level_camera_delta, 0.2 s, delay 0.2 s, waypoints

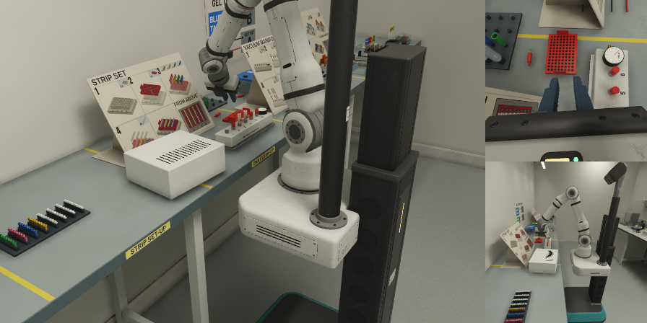R -56 491 1547, 22 75 62, 92 4 -38, 22. Base. Camera 1463, -1 43 90, 100 2 0

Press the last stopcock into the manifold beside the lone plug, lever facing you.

R470510600506443501500 B500500501
